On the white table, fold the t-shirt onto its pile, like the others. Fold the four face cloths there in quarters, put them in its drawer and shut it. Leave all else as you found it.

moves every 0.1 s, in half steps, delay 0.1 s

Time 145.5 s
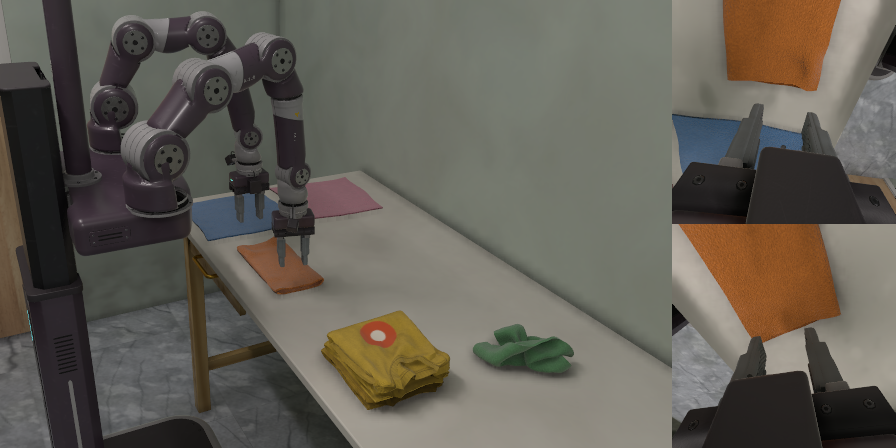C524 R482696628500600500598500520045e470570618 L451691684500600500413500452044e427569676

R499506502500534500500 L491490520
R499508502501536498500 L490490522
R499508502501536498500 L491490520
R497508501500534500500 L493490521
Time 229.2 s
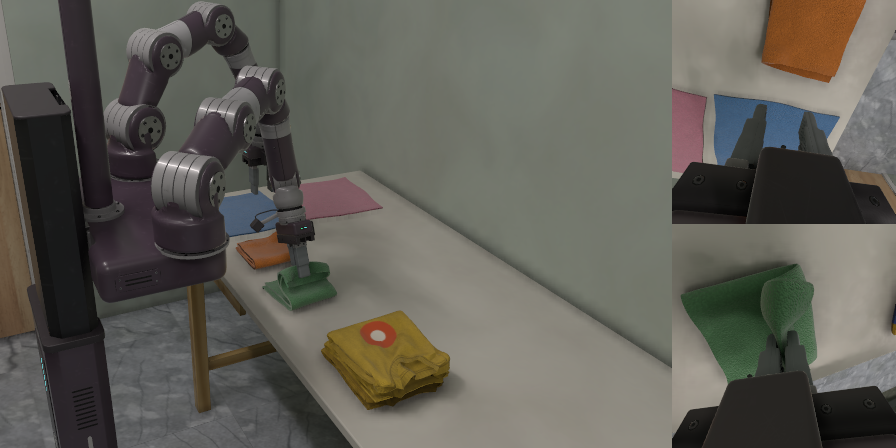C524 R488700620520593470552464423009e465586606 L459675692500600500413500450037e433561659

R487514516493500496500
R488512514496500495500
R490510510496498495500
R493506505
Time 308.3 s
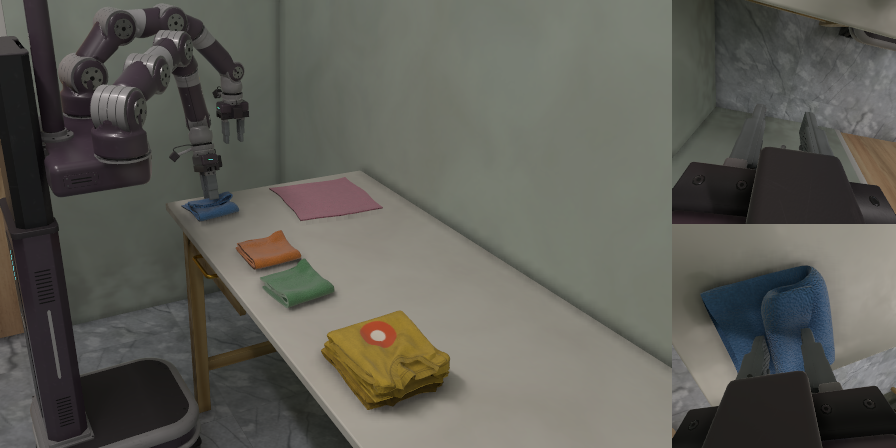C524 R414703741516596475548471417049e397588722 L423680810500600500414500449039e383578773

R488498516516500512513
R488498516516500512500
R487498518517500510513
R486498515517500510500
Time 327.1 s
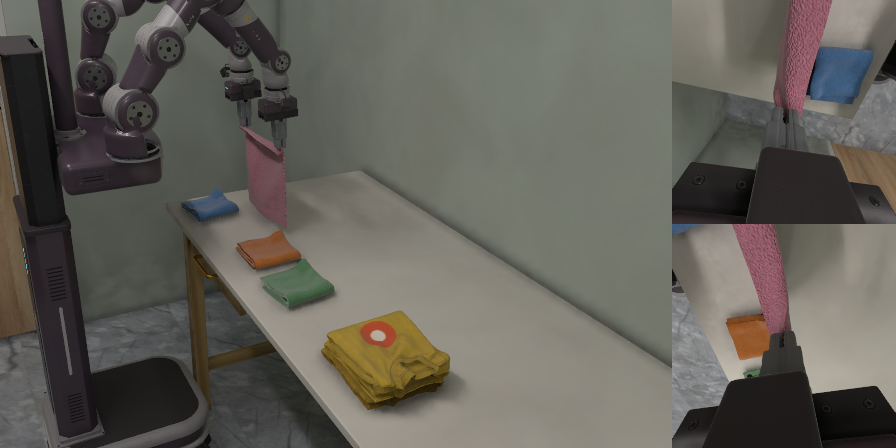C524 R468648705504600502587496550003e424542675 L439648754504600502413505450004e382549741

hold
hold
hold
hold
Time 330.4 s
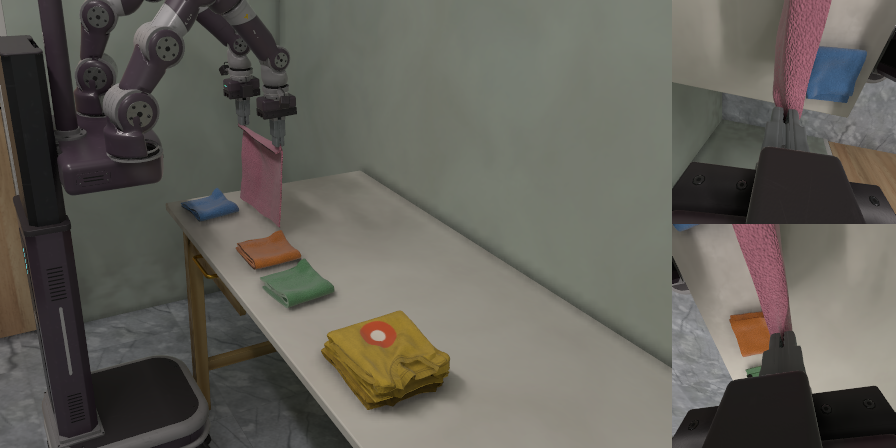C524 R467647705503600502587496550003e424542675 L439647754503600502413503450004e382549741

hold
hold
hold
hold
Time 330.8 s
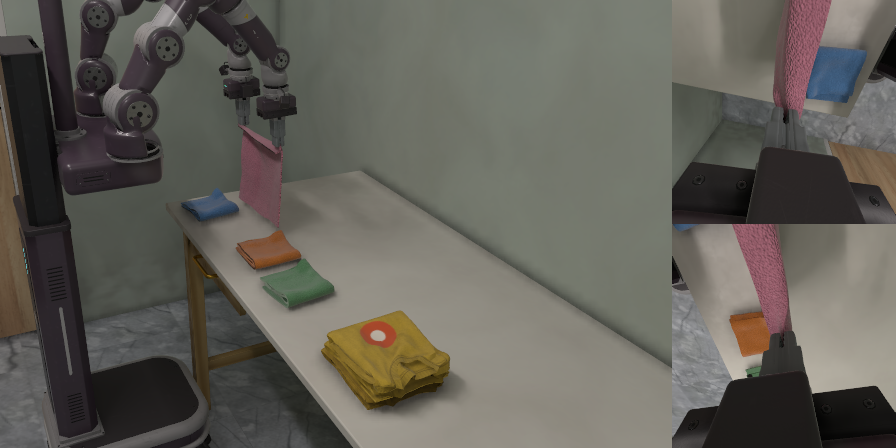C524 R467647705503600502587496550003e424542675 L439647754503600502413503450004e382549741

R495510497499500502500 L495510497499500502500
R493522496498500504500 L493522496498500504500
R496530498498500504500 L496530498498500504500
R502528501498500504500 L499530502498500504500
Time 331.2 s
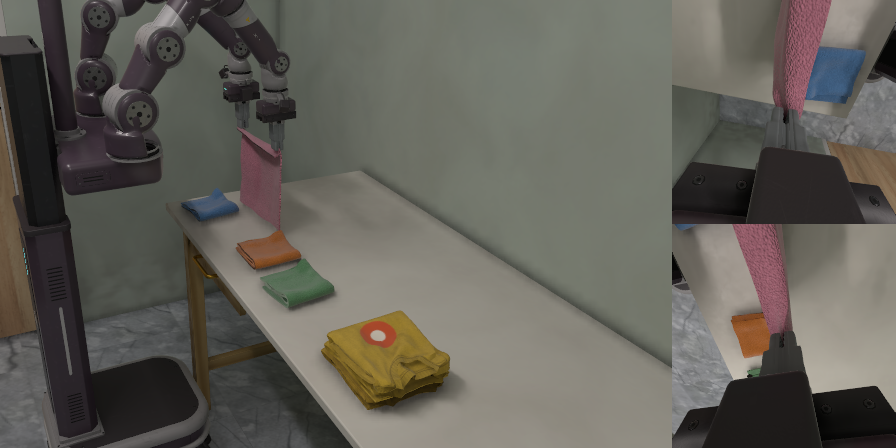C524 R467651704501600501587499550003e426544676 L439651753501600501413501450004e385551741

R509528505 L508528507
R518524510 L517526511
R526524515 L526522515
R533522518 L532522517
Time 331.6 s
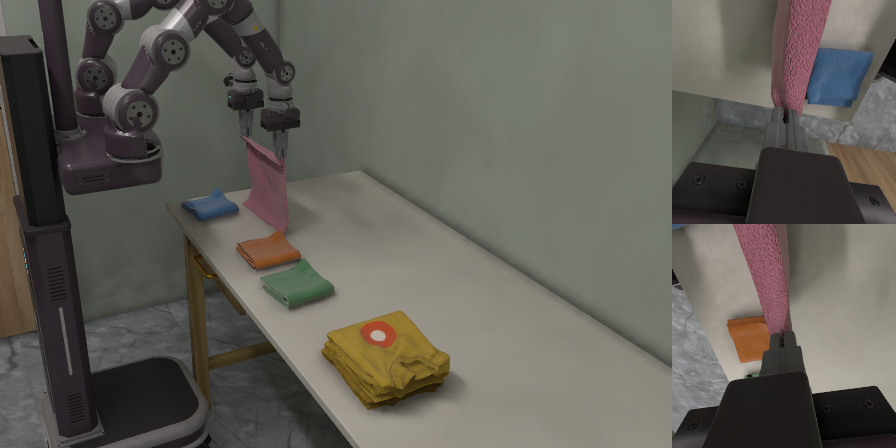C524 R470656706500600500587500550003e430547679 L441657755500600500413500450004e388554743

R535522519502500496500 L534522521502500496500
R534524521 L534524521
R532524520503500495500 L532526520503500495500
R532526520503498495500 L532526520503500495500
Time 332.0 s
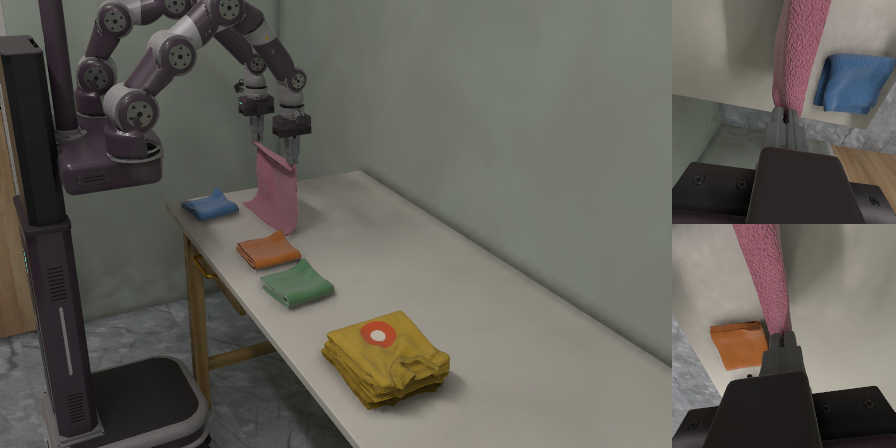C524 R477662710501600501587499550003e436554682 L449662759501600500413501450004e395560745

R533526518503498495500 L532526520503500495500
R532526517503500495500 L531526519503500495500
R531528519503500495500 L531528519504500493500
R529530518503500495500 L529530518504500493500
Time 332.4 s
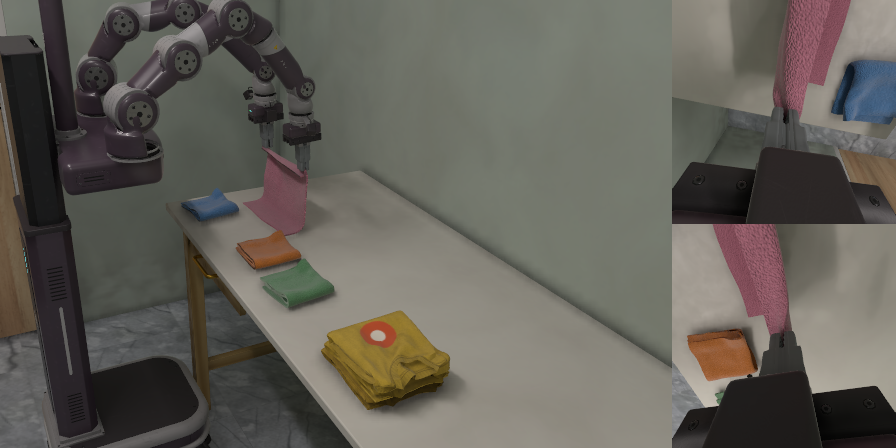C524 R485668714504600503587495550003e441561685 L456668764504600502413505450004e400567748

R529530518504500493500 L530530516503500495500
R530528516504500493500 L532528517503500495500
R530528516503500495500 L531528519504500493500
R530528516504500493500 L529528518504500493500
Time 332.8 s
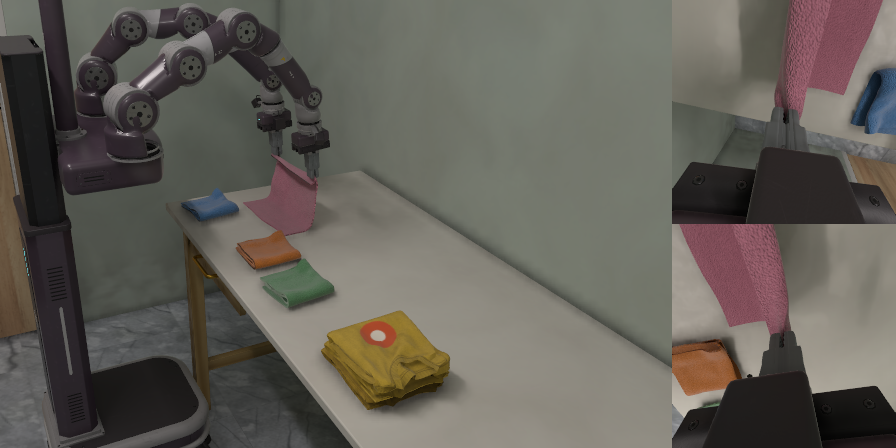C524 R492675718508600505586491550003e445568688 L463675768508600504413509451004e405575750

R529528518502500492500 L529526518504500493500
R527526517502500492500 L529526518504500493500
R527524517504500493500 L527526517506500494500
R528524515504500493500 L528524515506500494500
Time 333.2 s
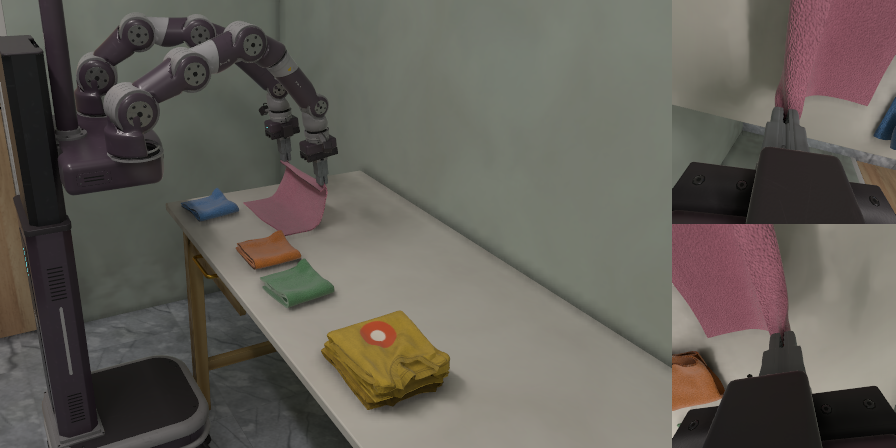C524 R498681722512599506586487549003e448576690 L470681771511599506414513451004e408582752

R526524515503500495500 L526524515504500493500
R525524514503500495500 L525524516
R523520513503500495500 L524520515503500495500
R523518513503500495500 L523520513503500495500
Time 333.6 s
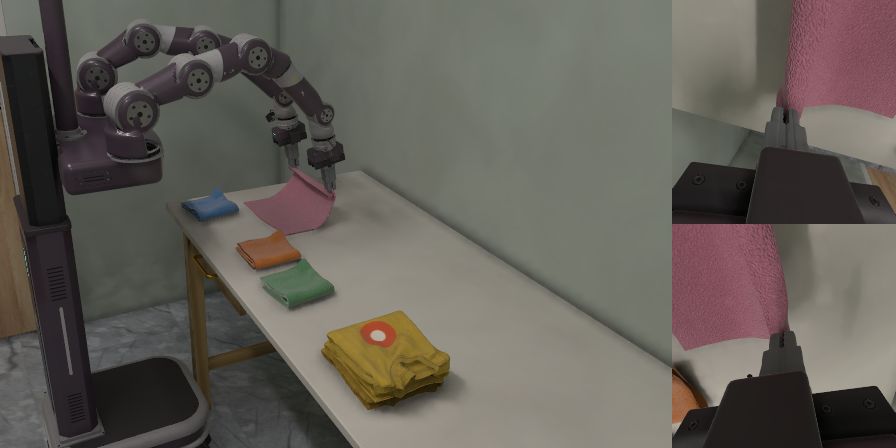C524 R504687726515599509585483549003e451584692 L476687775514599508414517451004e412590753

R521516512503500495500 L519516511503500495500
R518514510503500495500 L515514510503500495500
R509508505 L510508508
hold
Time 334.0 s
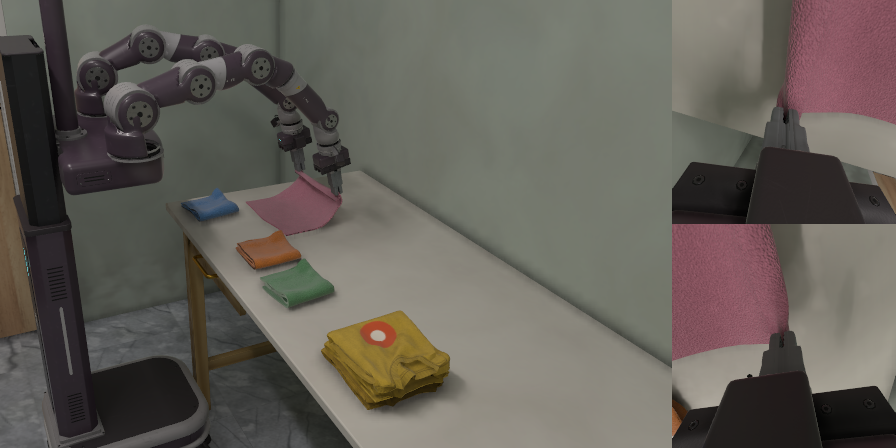C524 R509691728517598510585480549003e452591692 L480691777518598510415520452004e414597754

hold
hold
hold
R491498495 L491496495
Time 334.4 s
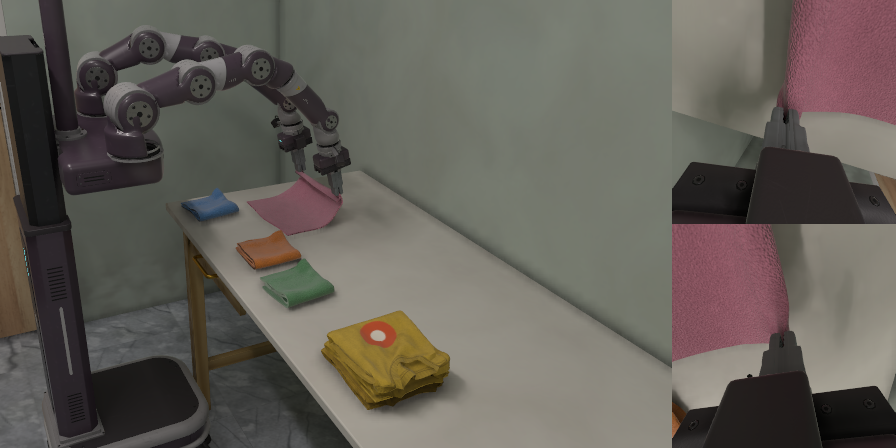C524 R508691728518598510585479549003e452591692 L480691777518598510415521452004e414597754

R484496491499500502500 L482496490499500502500
R478496486 L478494486
R476494485499500502500 L476494485499500502500
R476496485496500503500 L474494485498500504500
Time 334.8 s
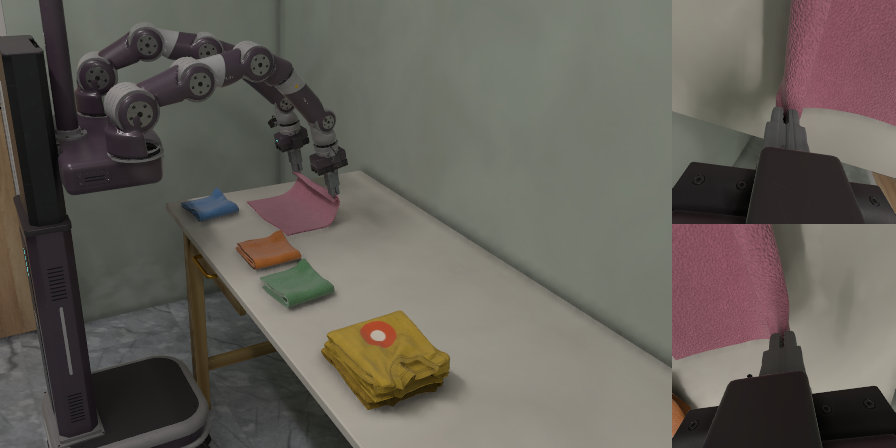C524 R505690726517598510585480549003e452588692 L477690775517598510415520451004e413594753

R475496484 L474496485498500504500
R471498482498500504500 L473498483
R471496482 L471496482499500502500
R469498481 L469496481
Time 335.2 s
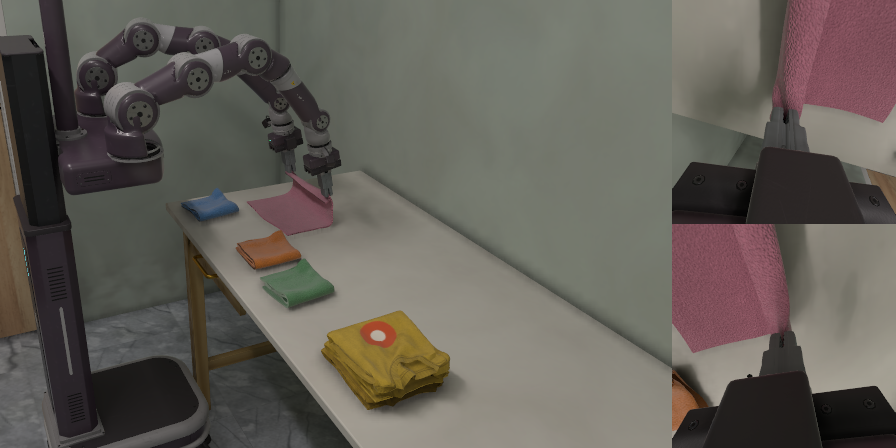C524 R500690723515599509586483549003e451584691 L472690772516598509414518451004e411590752

R469500481499500502500 L467500482498500504500
R469504481 L468504483
R469508481 L468506483
R471510482497500501500 L471510482
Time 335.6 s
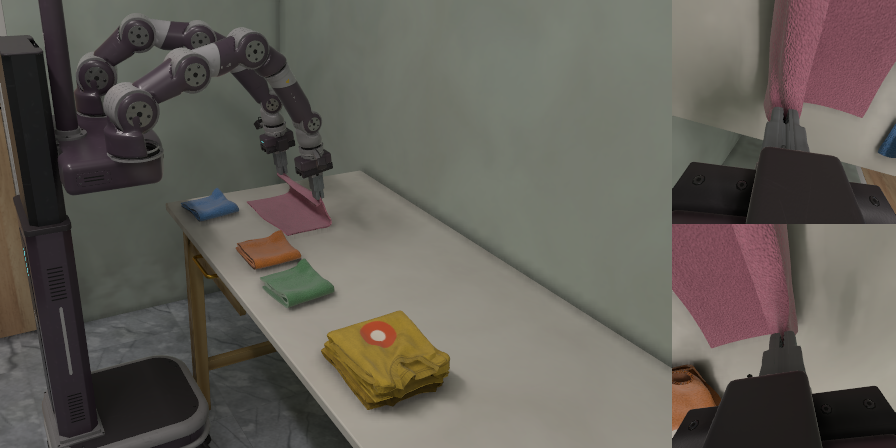C524 R494691719514599508586484549003e449580690 L466690768514599508414516451004e409586751

R471514482496500503500 L473514483499500502500
R472518485 L472518485
R474520485 L475518484499500502500
R476520485 L476522485
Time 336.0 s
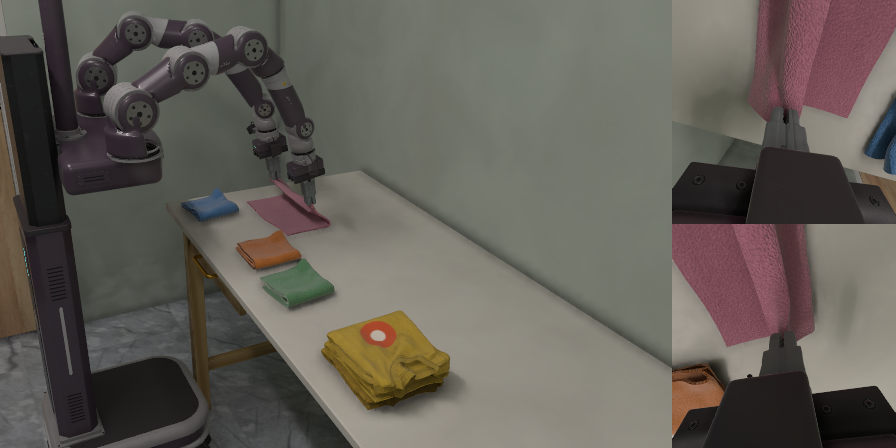C524 R488695715513599507586485549003e449579690 L460695764513599507414515451004e408585749

R479520484499498502500 L480522487
R482520488 L479522488499500502500
R483522489500500500500 L481520489
R485522490 L484520491
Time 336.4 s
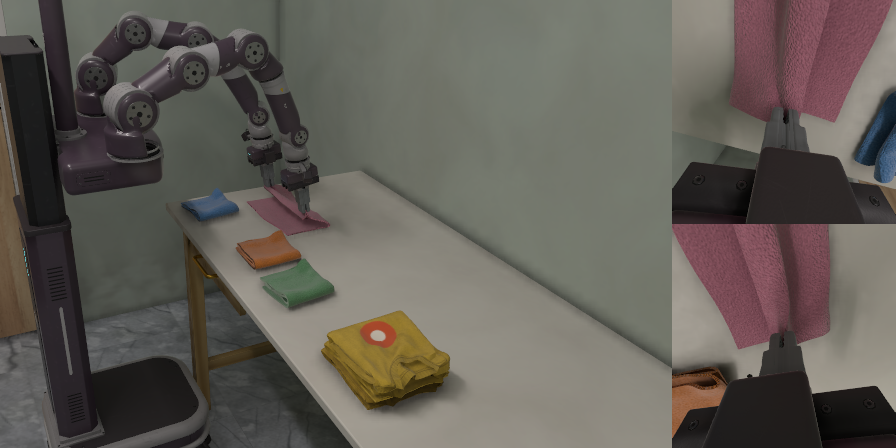C524 R484700713512599507586486550003e449581691 L456700762512599507414514451004e408587748

R487520491 L486520492
R488518493 L486518492
R489514494 L489514494
R493508496 L493508496
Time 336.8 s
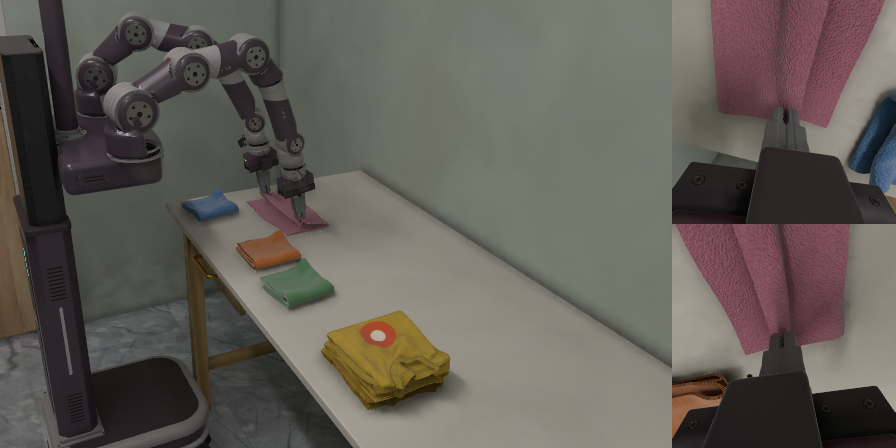C524 R482704711512599507586486550003e450583691 L454703761512599507414514451004e408589748

hold
R498498499 L498498499
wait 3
R496498498 L495498497
R494498494 L491498495
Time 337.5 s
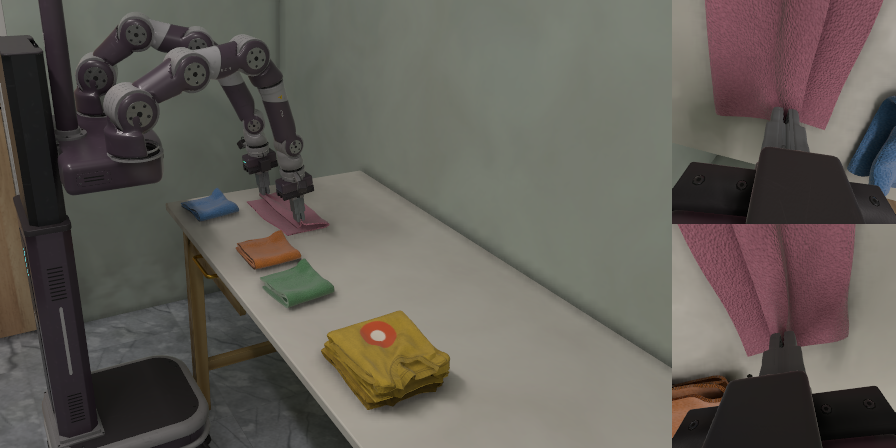C524 R481704711512599507586486550003e450584691 L453704760512599507414514451004e408590747

R492498493 L488498493
R493496496 L487496495
R493496496 L487498495
R493498496500500500510 L488498493500500500507
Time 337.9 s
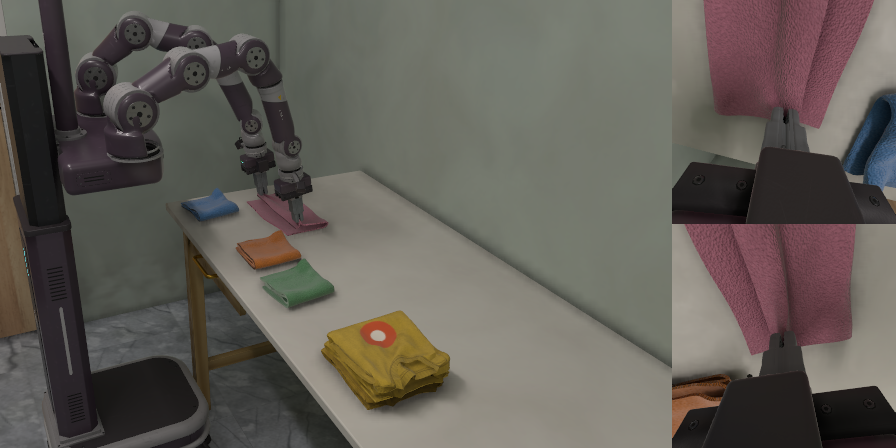C524 R480704710512599507586486549003e450583691 L451704759512599507414514451004e407588747

R490498492500500500508 L488496493
R487496491500500500509 L488496493500500500518
R486496492 L486498492
R486498492500500500511 L486496492500500500512
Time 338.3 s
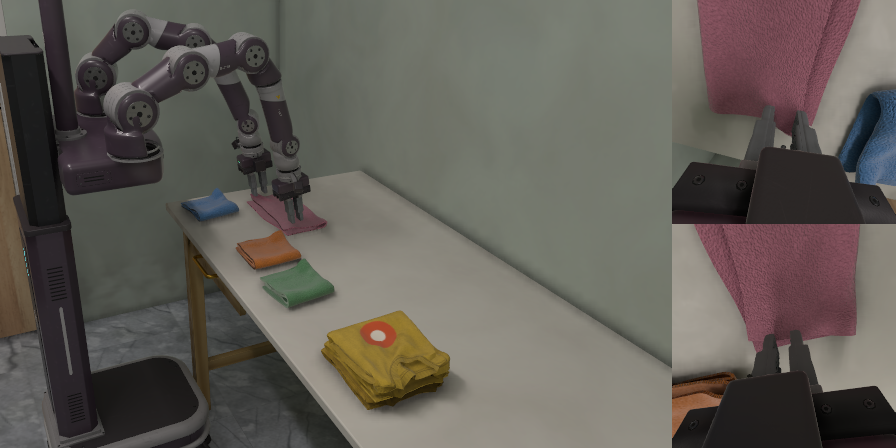C524 R479704709512599507586486549023e449582690 L449704758512599507414514451022e407587746

R486496492 L486496492
R488496493500500500511 L486496492500500500511
R485496494 L486496492
R485498494500500500512 L486496492500500500511
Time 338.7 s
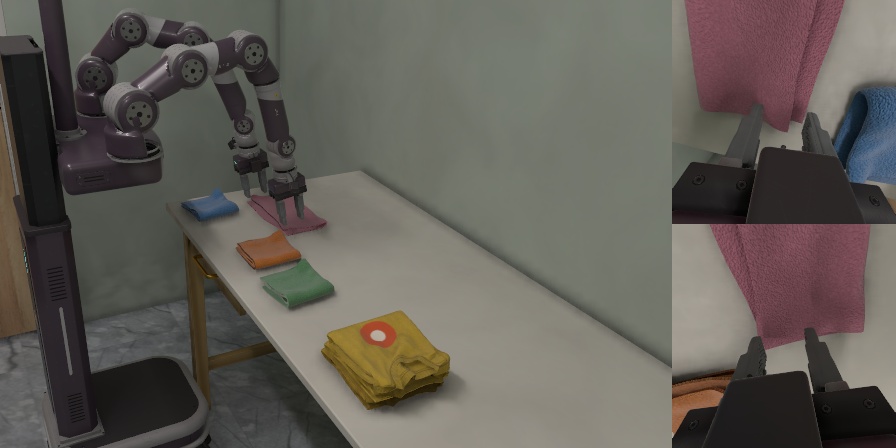C524 R476704707512599507586486549045e449581690 L446703756512599507414514451045e405585745

R486496492 L485498494
R488496493 L488498493
R491498495 L491496495
hold
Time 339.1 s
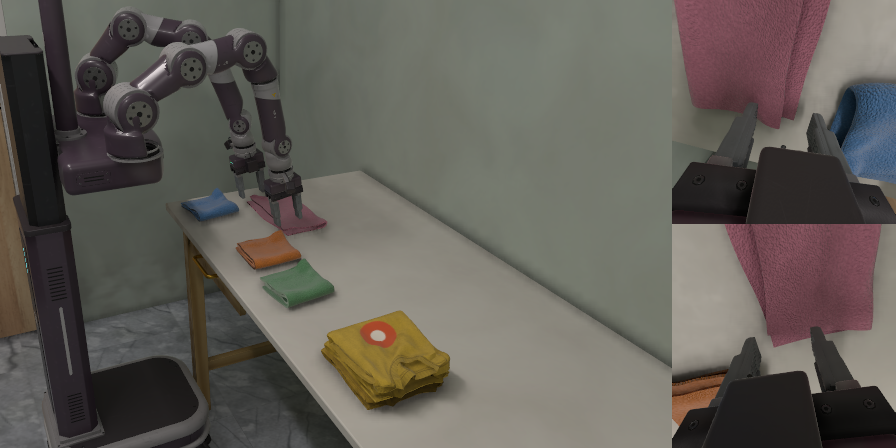C524 R473703706512599507586486549056e448580690 L444703755512599507414514451056e404584745

hold
L498500499
hold
hold
R496492498499508502500 L496484503499500502500
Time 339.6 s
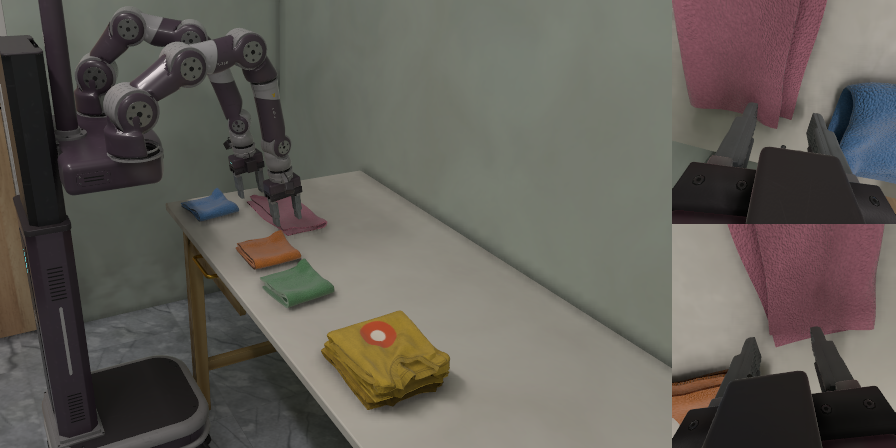C524 R473703706512599507586486549056e448580690 L444703755512599507414514451056e405585745

R498488499499516502500 L493472508498500504497
R497486501500520504500 L492464510497500505500
R497486501500522504500 L491462511496500507497
R497484501500524504500 L492460514496500507500
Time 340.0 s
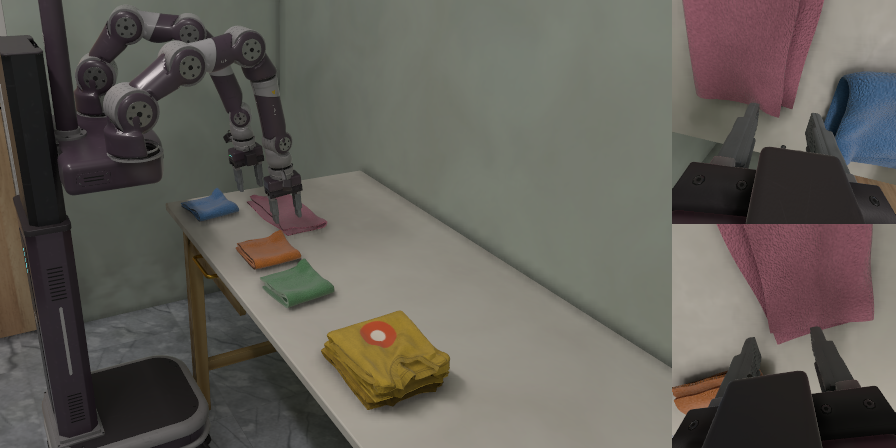C524 R473701706510599505592489537056e447578690 L442697757509600505414510451051e403579746

R499484502500526504500 L489460517497500505500
R499484502501528507500 L485462519498498504500
R499484502501528507500 L483464523498498504496
R501484503500530504500 L481466526
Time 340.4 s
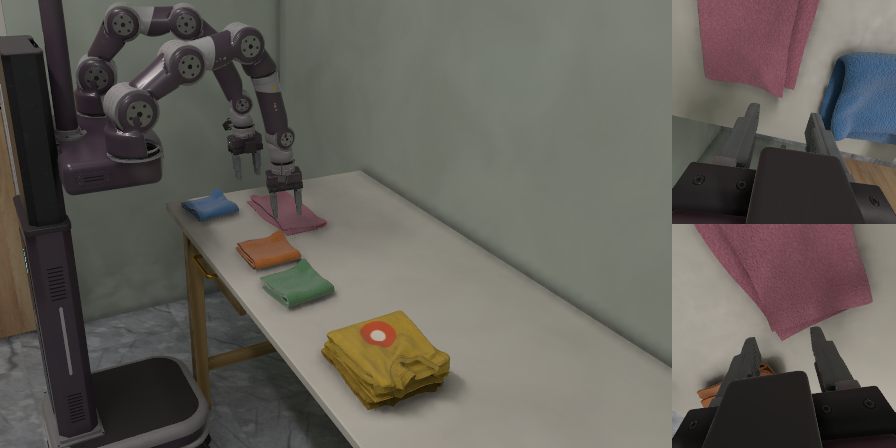C524 R473698706507600504598492520056e447577690 L440689760506600503414507450047e401574748

R503486504500530504500 L479468530
R503488504500532504500 L475472532501500503500
R503492504500536504500 L474476534501502503496
R503494506501536503500 L470478538499500502500
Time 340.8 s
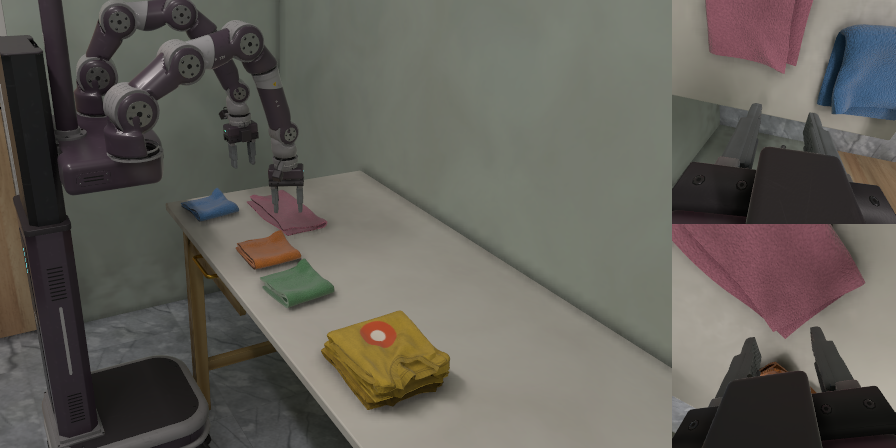C524 R474696707505600502600495497056e446575689 L436683767505600503413505450043e396569751

R506494510501538503500 L470480543499500502500
R506496510501538503500 L467486543
R508498511499538502497 L466488545501500503496
R508500511500536500500 L463490546
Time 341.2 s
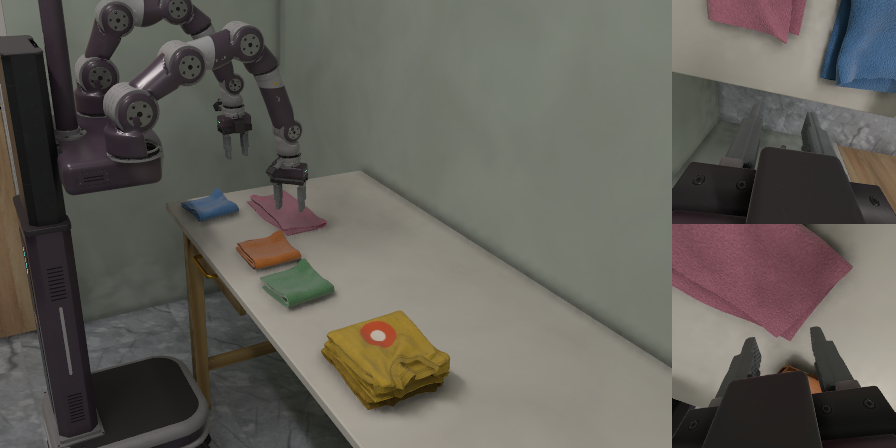C524 R476695710503600501594497466055e447576690 L429680777504600502413504450039e391565758

R508502511502536501500 L462492548499500502500
R509502512502536501500 L462494548499500502500
R509504512501534503500 L464496549
R509506512501534503500 L462498548501500503500
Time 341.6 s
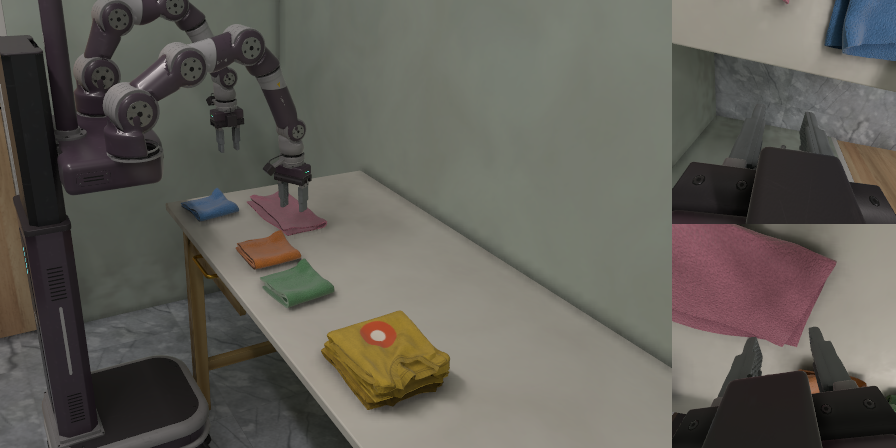C524 R478696712502600501584498445053e447578691 L422679786503600501413503450039e387564762

R509504512499534502500 L463500546
R508504511500532500500 L464500544499500502500
R508506511502530501500 L464500544499500502500
R508506511502528501500 L468502542501500503500
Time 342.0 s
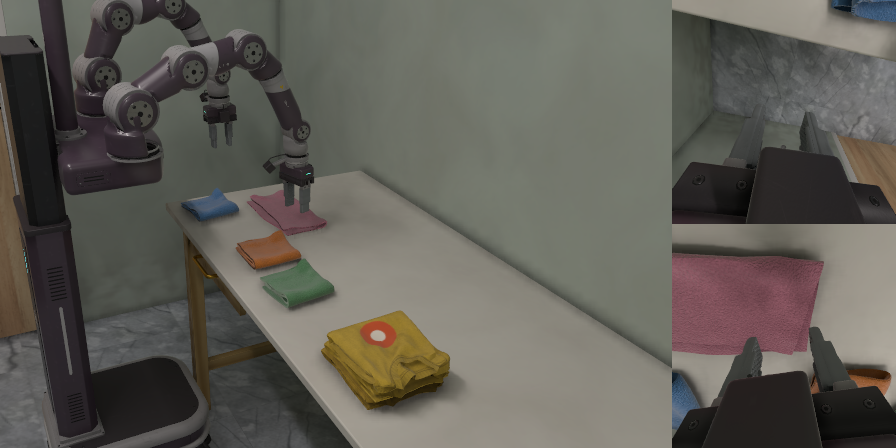C524 R480698715501600500566500425053e448582693 L414679798502600500413501450039e382565770

R509506509500526500500 L470502538501500503500
R509504509500522500500 L472500535
R505504507502520501500 L476500530
R503500504502512501500 L486500517
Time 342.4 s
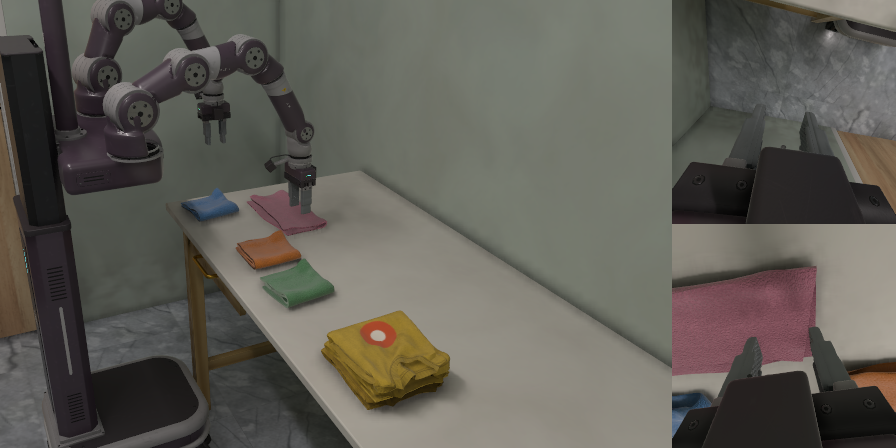C524 R482699717500600500553500415053e448585694 L408680805501600500413500450039e380566774

hold
R499498497500500500500
hold
hold
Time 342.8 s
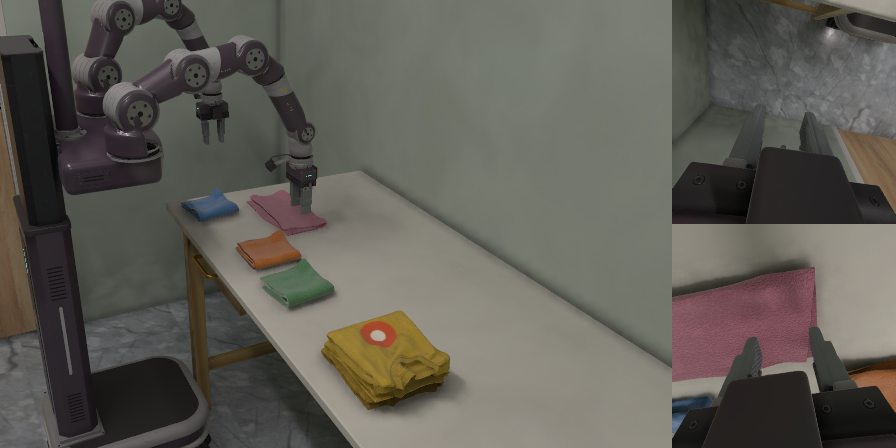C524 R482699717500600500550500413053e449585694 L407680807500600500413500450039e379566775

hold
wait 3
R499510497 L499498497
R501522498
R501528498
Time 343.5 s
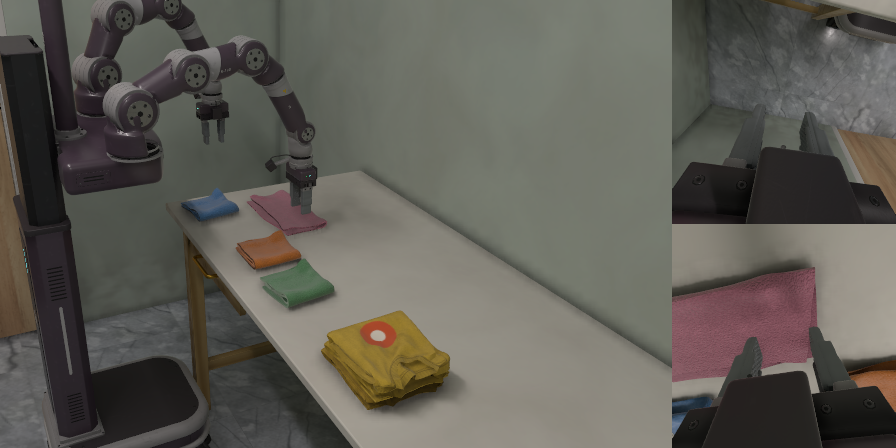C524 R482701717500600500550500413053e449587694 L407680807500600500413500450039e379566775

R499526497
R499526497
R499524497
R498520499
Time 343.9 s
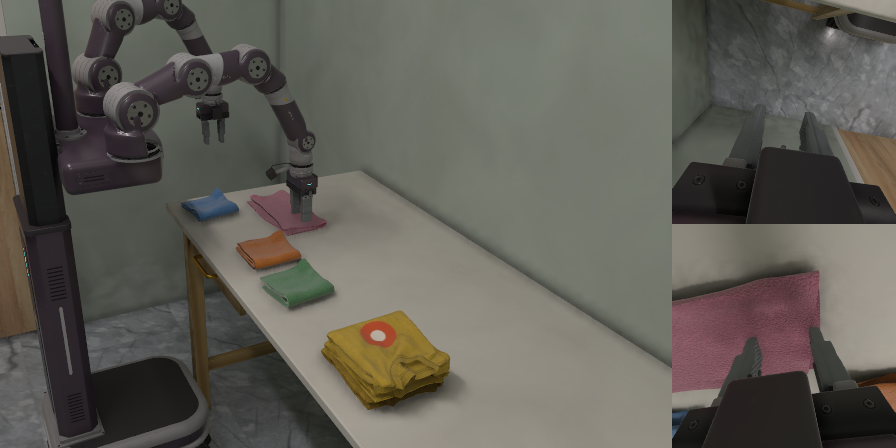C524 R482706717500600500550500413053e450591694 L407680807500600500413500450039e379566775

R500512500
R498510499
R499508497
R499508497
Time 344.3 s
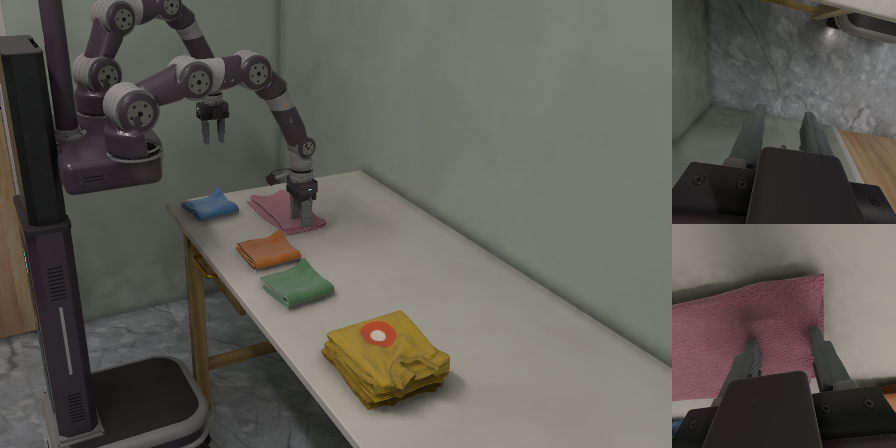C524 R482710717500600500550500413053e451595695 L407680807500600500413500450039e379566775

R498510499500500500496
R496508503
R495506504500500500491 L501498498
R494508506
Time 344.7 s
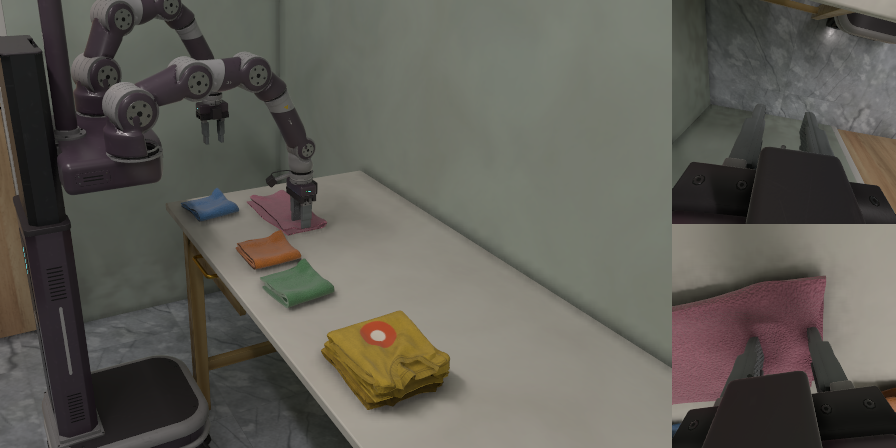C524 R482711718500600500550500413050e451596695 L407680806500600500413501450039e379567775

R494506503500500500496
R494506503
R494508503500500500494
R494506503
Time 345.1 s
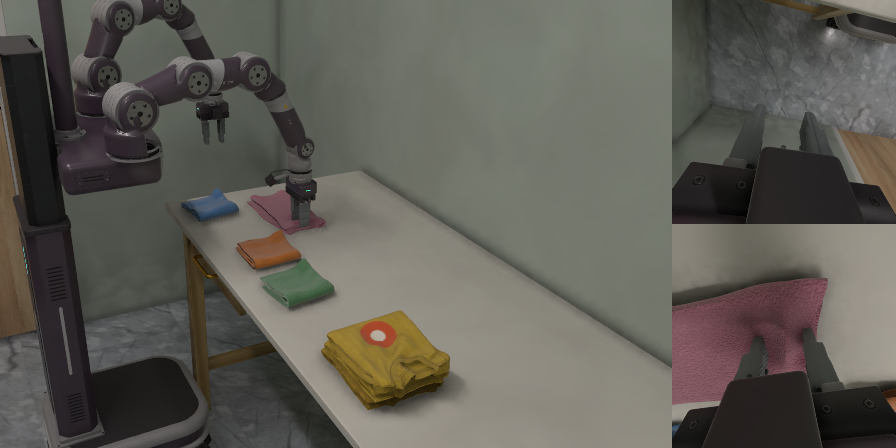C524 R482711719500600500550500414035e450596696 L408680806500600500413500450039e380567775

R494506503500500500495
R492506502
R492506502501500503494
R492508502
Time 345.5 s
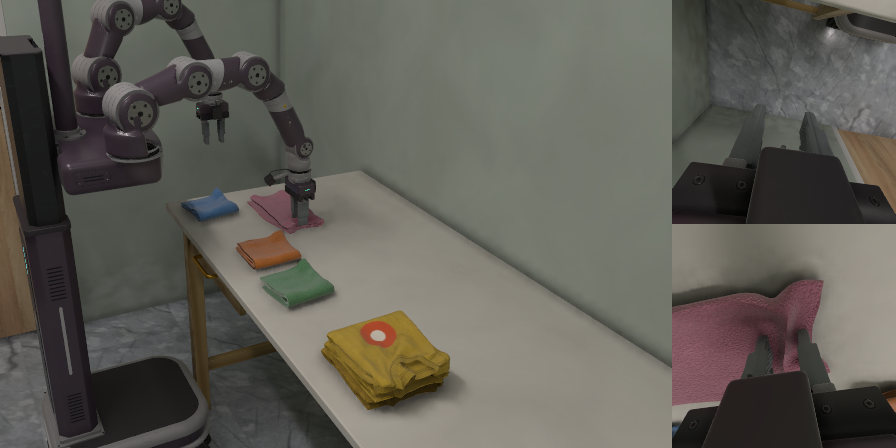C524 R481711720501600500550500413030e449596697 L408680806500600500413500450039e380567775

R494506503500500500495
R493506505
R493508505500500500494
R494506503
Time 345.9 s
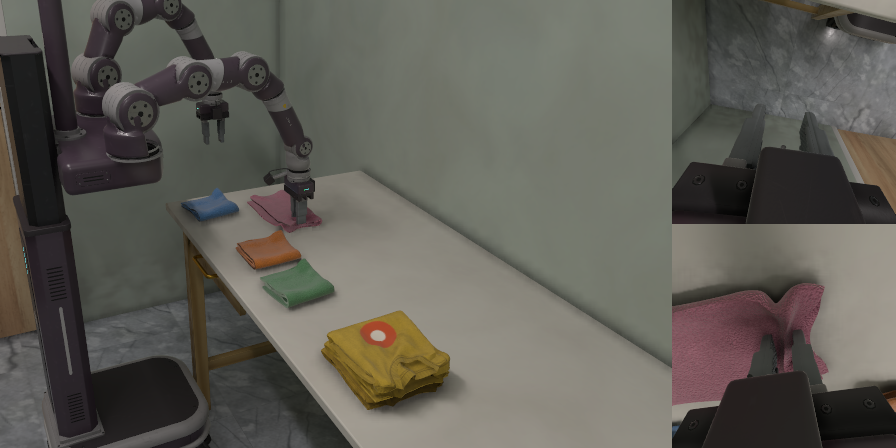C524 R481711721501600500550500413020e449596697 L407680806500600500413500450039e380567775

R494506503499500502494
R492508502
R492506502502500501496
hold
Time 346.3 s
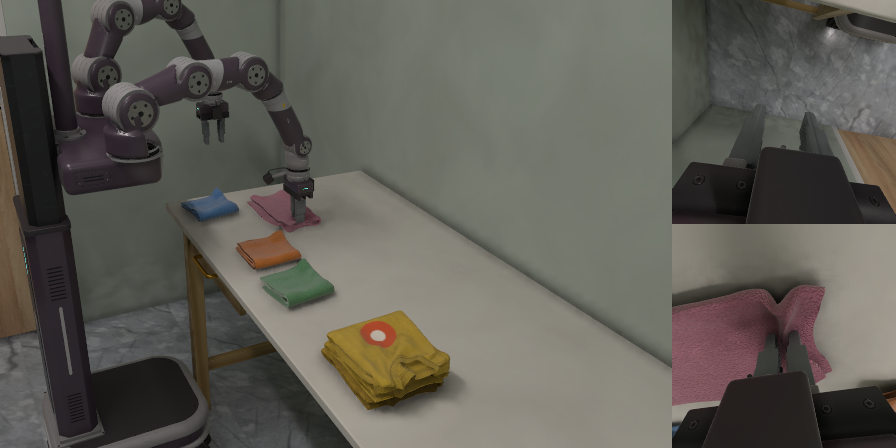C524 R480711722500600500550500413008e448596698 L408680806500600500413500450039e380567775

R496508500
hold
R496506500
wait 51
R496498500
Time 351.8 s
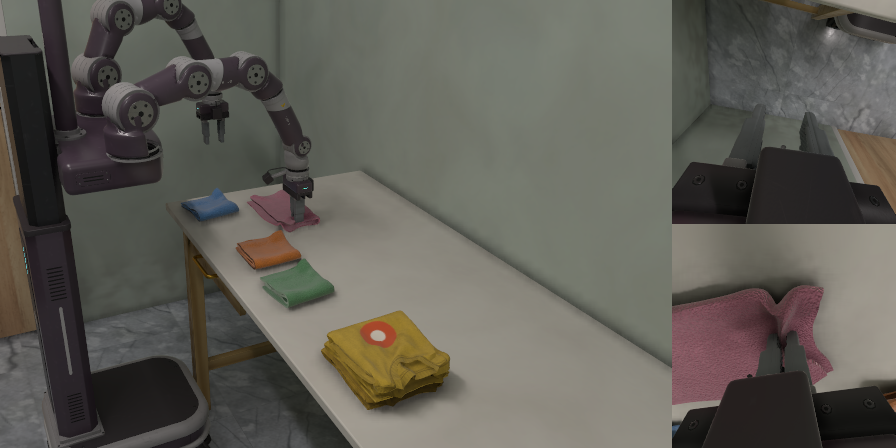C524 R480711723500600500550500414008e448596698 L407680806500600500413500450039e380567775

R495488502
R494480503
R494474503
R493470505
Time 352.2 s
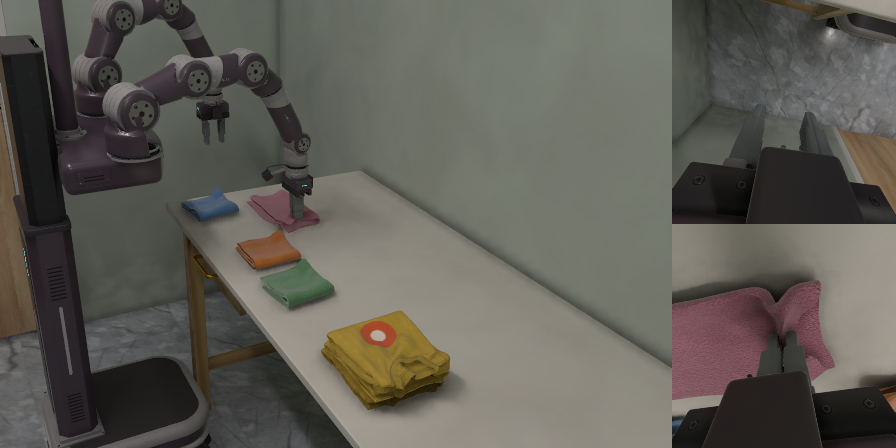C524 R479708724500600500550500413007e448594698 L408680807500600500413500450039e379567775

R492472507
R490472510498500499500
R491474513496500498500
R492482510
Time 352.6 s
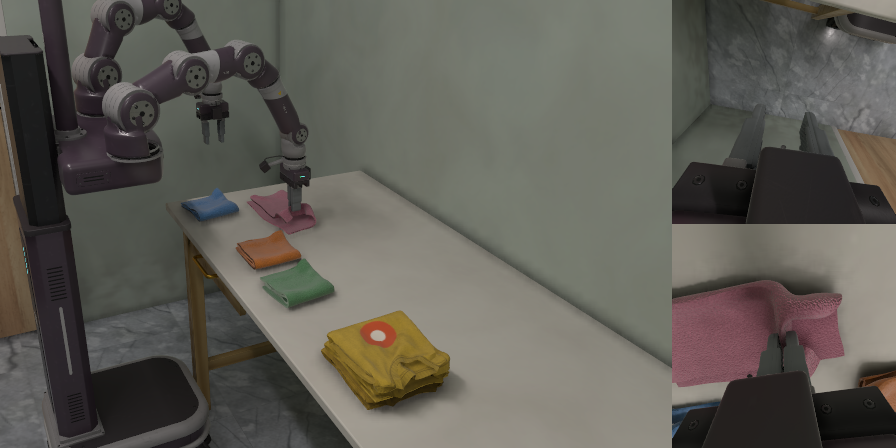C524 R477702726501600500550499413007e446589699 L408680806500600500413500450039e379566775

hold
hold
hold
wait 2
R499500497
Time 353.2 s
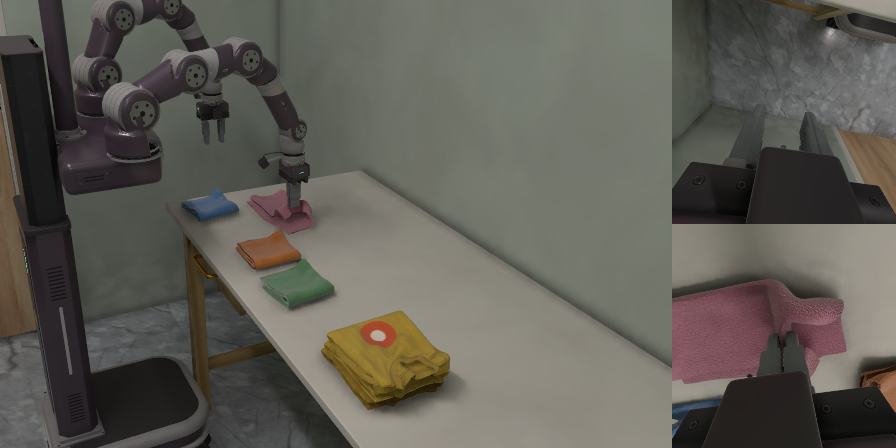C524 R477701727501600499550498413007e445588700 L408680807500600500413500450039e379566775

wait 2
R501498498
hold
R499498497
R501504494
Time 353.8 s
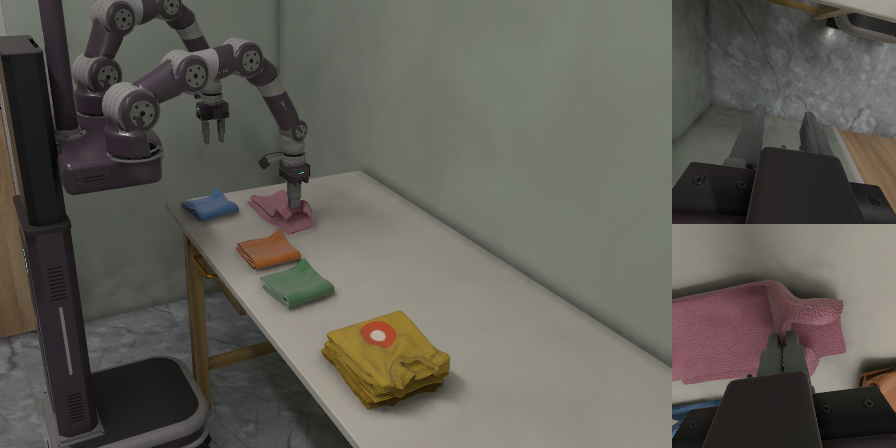C524 R477701727501600499550499413007e445588700 L408680807500600500413500450039e379566775

R504512489
R508518486502500501500
R508518486
R508518486
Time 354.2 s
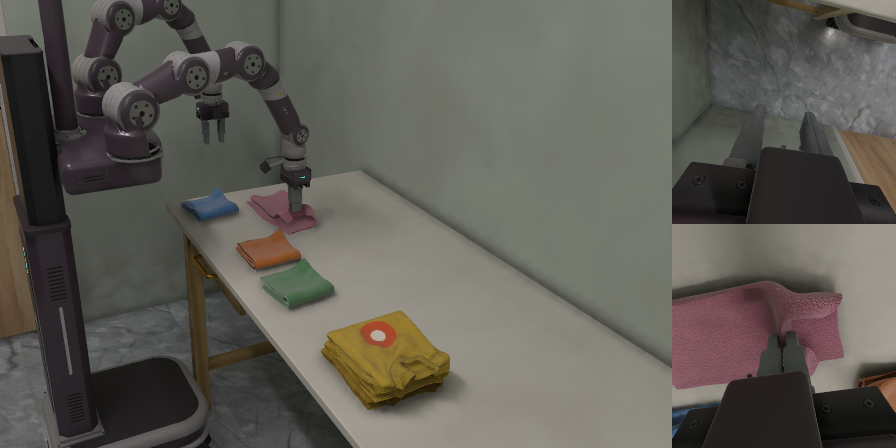C524 R478704725500600499550499413007e446590699 L408680807500600500413500450039e379566775

R506520485
R505518487
R506514489502500501505
R504508489
